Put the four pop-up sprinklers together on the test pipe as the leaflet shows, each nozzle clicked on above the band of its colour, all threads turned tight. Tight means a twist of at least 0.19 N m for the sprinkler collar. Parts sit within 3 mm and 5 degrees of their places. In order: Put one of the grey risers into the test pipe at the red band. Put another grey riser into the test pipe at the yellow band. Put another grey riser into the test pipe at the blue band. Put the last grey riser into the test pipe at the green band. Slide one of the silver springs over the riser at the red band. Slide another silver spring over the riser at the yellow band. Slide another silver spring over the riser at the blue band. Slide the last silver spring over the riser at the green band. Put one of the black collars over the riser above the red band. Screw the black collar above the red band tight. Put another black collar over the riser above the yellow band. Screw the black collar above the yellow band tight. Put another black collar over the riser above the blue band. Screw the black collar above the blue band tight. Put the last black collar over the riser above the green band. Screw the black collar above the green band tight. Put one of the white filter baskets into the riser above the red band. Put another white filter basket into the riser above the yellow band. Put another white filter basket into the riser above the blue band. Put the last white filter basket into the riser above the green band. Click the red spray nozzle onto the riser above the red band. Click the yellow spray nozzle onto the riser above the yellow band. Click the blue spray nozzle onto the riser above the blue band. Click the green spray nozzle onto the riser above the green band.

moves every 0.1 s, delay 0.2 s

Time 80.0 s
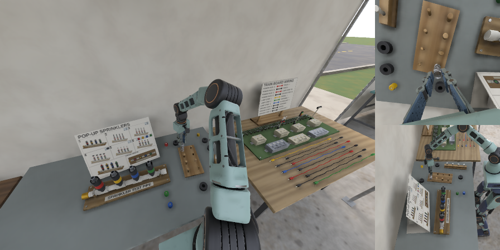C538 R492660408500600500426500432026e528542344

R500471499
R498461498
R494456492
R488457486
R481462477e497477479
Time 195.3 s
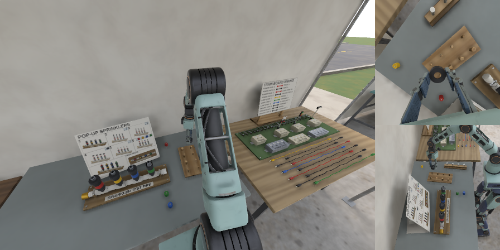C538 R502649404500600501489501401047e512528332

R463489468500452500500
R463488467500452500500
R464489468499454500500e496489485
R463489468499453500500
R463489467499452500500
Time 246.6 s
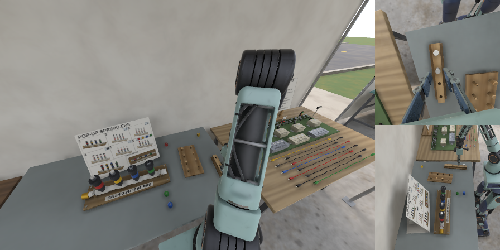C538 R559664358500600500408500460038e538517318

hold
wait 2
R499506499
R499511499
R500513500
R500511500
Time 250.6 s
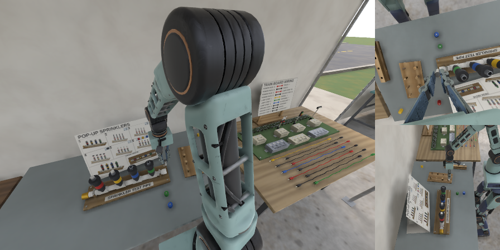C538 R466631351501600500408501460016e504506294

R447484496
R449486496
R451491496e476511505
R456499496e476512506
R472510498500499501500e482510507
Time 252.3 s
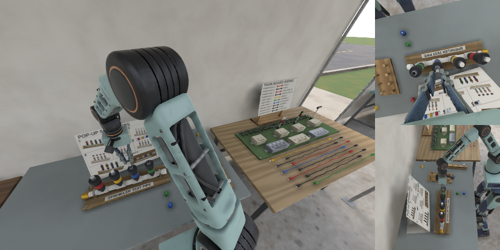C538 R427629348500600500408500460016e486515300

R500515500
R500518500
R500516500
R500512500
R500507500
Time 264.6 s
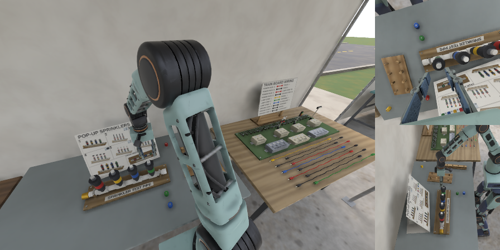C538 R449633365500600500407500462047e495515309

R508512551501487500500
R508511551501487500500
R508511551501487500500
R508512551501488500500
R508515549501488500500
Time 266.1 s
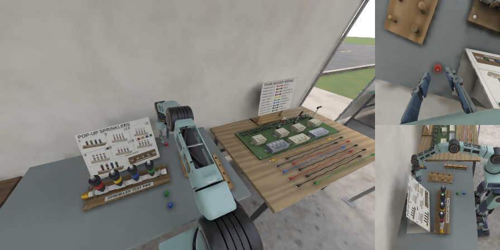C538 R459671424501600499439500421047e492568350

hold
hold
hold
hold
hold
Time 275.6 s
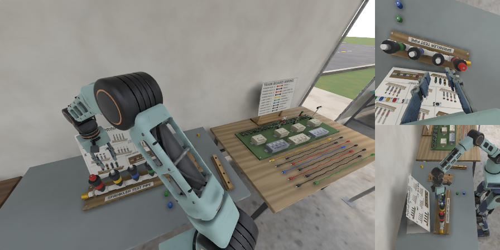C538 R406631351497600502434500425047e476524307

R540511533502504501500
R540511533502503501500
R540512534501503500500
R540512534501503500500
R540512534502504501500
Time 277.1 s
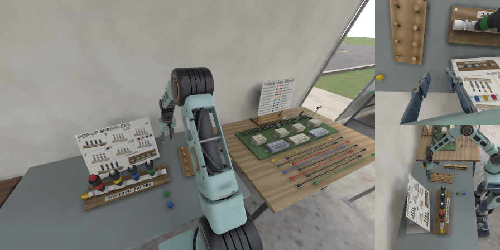C538 R472650406492599510421499438047e505530332

R540511533502504501500
R540511534502503500500
R540511534502503500500
R540512534502503501500
R540511533502504501500
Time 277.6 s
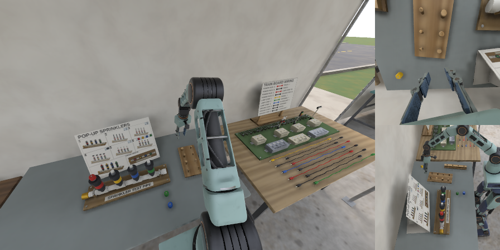C538 R492655423491599512418500443047e513537340

R540511533502504501500
R539511534503503501500
R539511533503503501500
R537512530502503500500
R532513527502503500500
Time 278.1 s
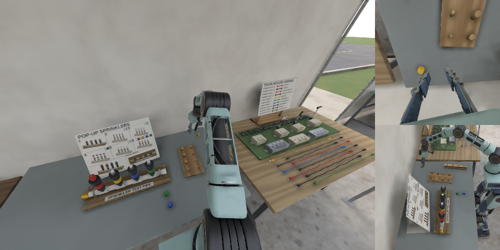C538 R517662443490598516414499449047e526556351

R519516517
R507517507
R501513502
R500507501
hold
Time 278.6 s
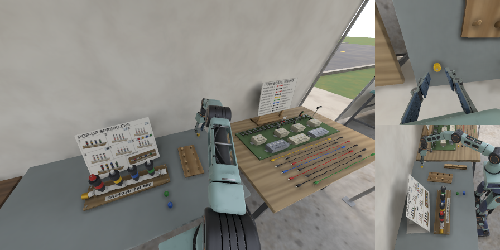C538 R526670450490598518413500451047e531570355

hold
hold
hold
hold
R500505499
R499510499
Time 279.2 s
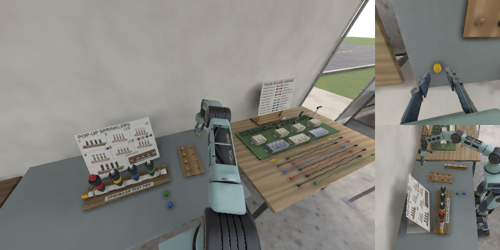C538 R526671450490598518413500451047e530570356

R499517500
R500519500
R500517499
R500510500
hold
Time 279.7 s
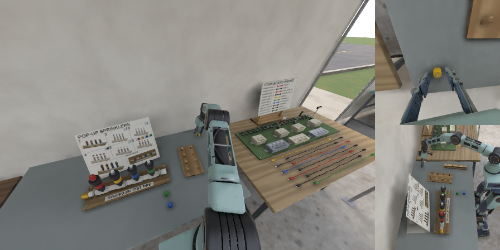C538 R526679450490598518413500451047e530575356

hold
R500500500
R500500500500500500468
hold
hold
hold
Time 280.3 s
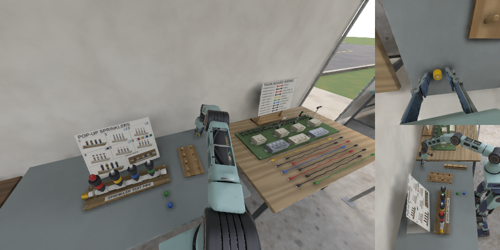C538 R526680450490598518413500451040e530576357

hold
hold
hold
hold
R500493500
R499485499
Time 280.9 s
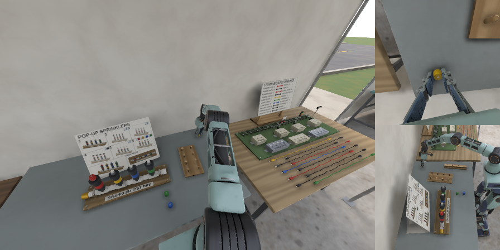C538 R526680450490598518413500451025e530576357

R491478492
R481475482
R471477473
R465482467
R463486465
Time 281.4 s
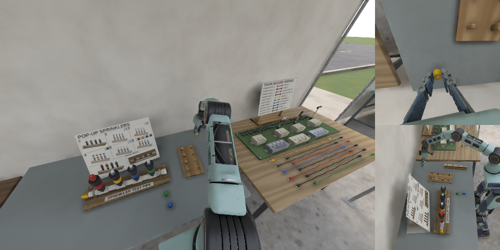C538 R518669443490598519413501451025e527558352

R463486465
R463485465
R463485466
R463486465
R463486465
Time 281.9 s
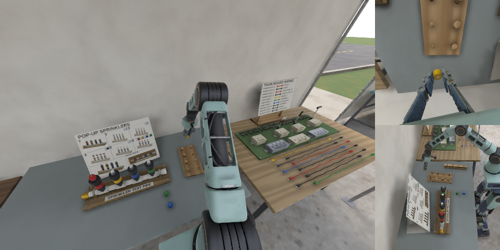C538 R497661424490598519413501451025e516539341

R463485465
R463485466
R462486465
R463486465
R462485465
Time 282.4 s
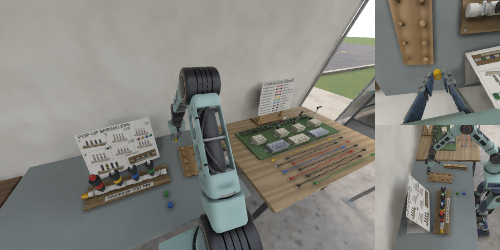C538 R477653405490598519413501451025e505526329

R463485466499500500500
R463486466
R462486465
R463486465
R463485465
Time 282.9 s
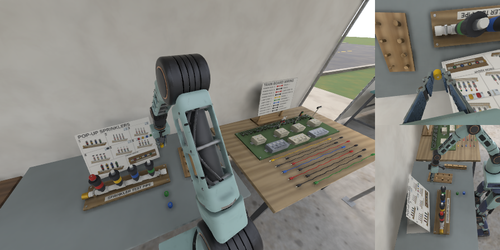C538 R456645386490598519413501451025e496518314

R462485465499500501500
R462486465
R463486466
R463485465
R463485465
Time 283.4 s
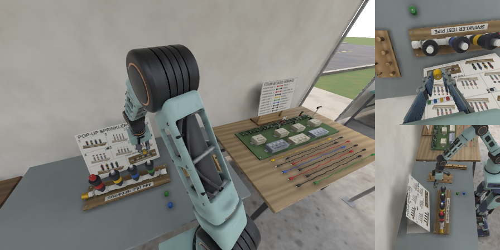C538 R435636367490598518413500451025e490514302

R463485465
R462485466
R463487466
R466494469
R471502473
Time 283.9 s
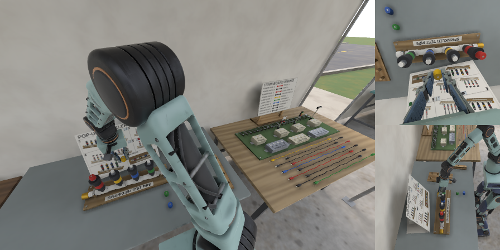C538 R414628348490598519413500451025e484513292

R482512484
R492518493
R498514498
R500508500
hold
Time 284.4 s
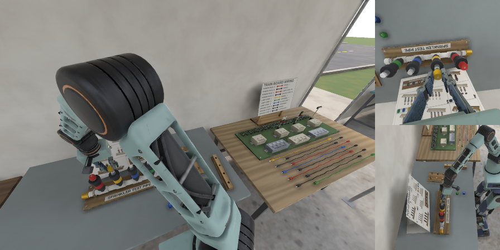C538 R406634339490598519413500451025e477516290

hold
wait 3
R500504499
R500508499
R500510500
R500511500
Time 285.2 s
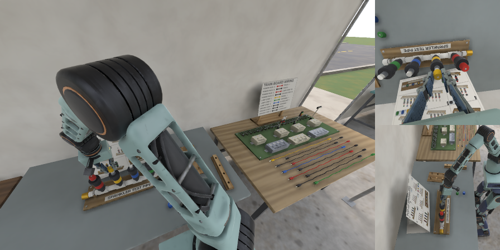C538 R406636339490598518413500451025e476517291

R500510500
R500509500
R501511500
R501513500499500499500
hold
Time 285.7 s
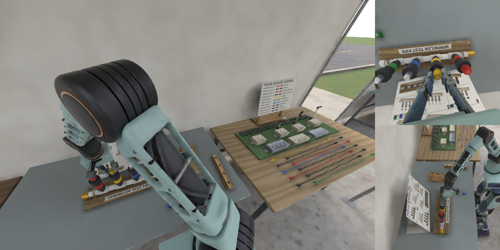C538 R405639340489598519413500451025e474518292

hold
R501503500
R501499499
R501497499
R500496500
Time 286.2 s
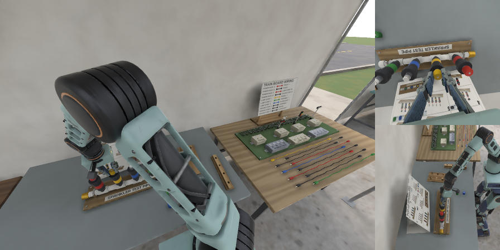C538 R406640339490598518413500451025e475518292

hold
hold
R500498500
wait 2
R500501500
R500503500500500500522
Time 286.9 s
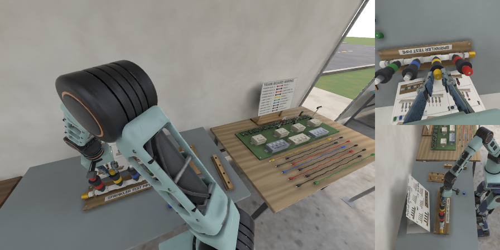C538 R406640339490598518413500451025e475518292

hold
hold
hold
hold
R500494500
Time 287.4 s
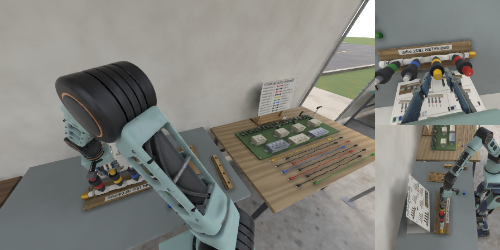C538 R406640339490598518413500451047e474519292

R501487500
R505479498500499500500
R512477496499498499500
R526487492497497498500
R538502488495495497500
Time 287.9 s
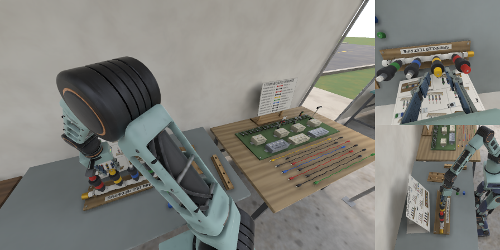C538 R407635339490598518413500451047e478516291

R545509485494494497500
R547511485494494496500
R548511485494494495500
R547511485495494495500
R548511484495494495500
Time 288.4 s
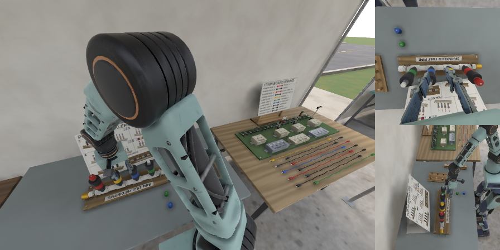C538 R430635332494600508419500442047e492509289

R548511484494494495500
R548511485494494495500
R548512486495493495500
R546517486495494495500
R542524487496495495500
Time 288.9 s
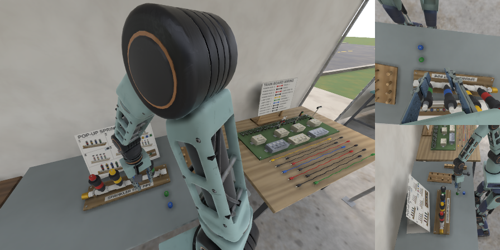C538 R456641323502600498426500433047e502505287

R535532489497495495500
R529539491497496496500
R519541494498498497500
R510539497499499499500
R504531499
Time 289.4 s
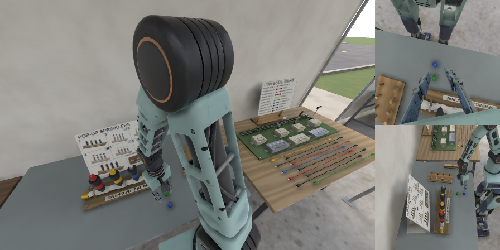C538 R475656317509599492432500426047e498508295

R501521500
R500512500
R500505500
R500501500
hold
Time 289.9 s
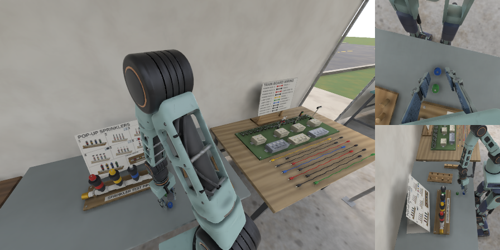C538 R478671316510599490433500426047e488517306

hold
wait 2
R500505500500500499500
R500510500
R500515500
R501517500
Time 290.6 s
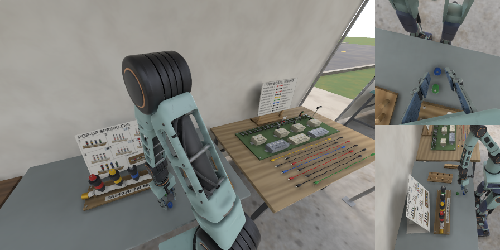C538 R478673316511599491433500426047e486518307

R501514500
R500509500
hold
R500501500
hold
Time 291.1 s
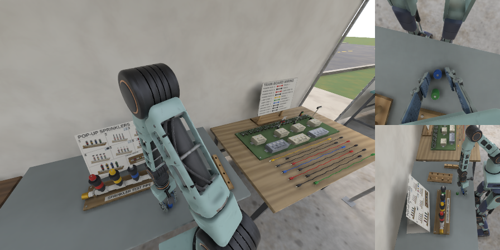C538 R478679316511599491433500426047e482523311

R500500500500500500469
hold
hold
hold
hold
hold
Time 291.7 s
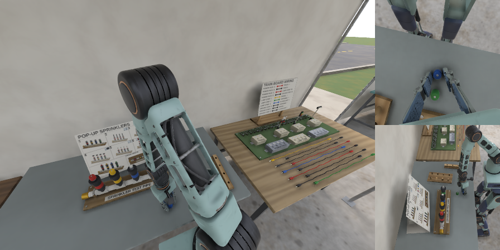C538 R478680316511599491433500426026e482523311

hold
hold
R500493499
R500483500
R497468502
R492457505
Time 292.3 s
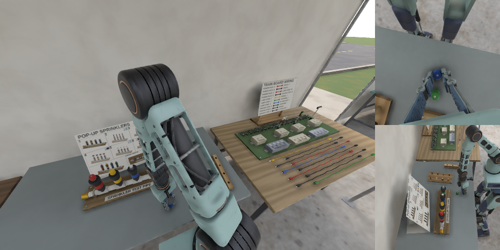C538 R478677316511599491433500426025e484520309

R484454510e524476469
R475456515
R467461520499500500500
R462468523
R459472525
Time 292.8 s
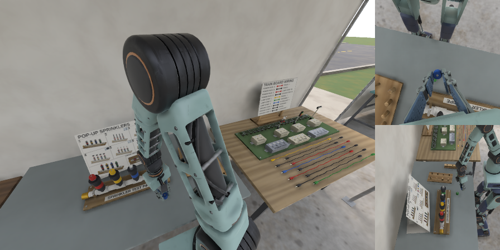C538 R469654322511599491433500426025e495509295

R457473526
R458473526
R458473526
R458474525
R458475525
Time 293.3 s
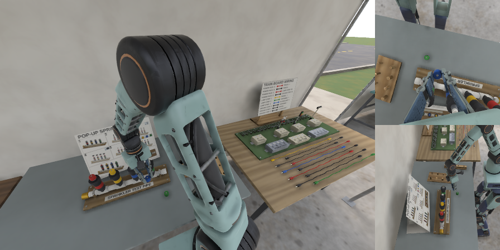C538 R447639335511599490433500426025e490512298

R461481524
R466489521
R478505514
R488516507
R496516503
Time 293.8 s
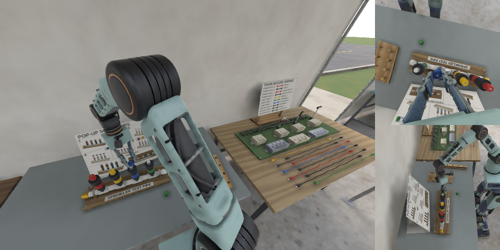C538 R427629347511599490433500426025e480520305

R499509501
hold
R500501500
hold
hold
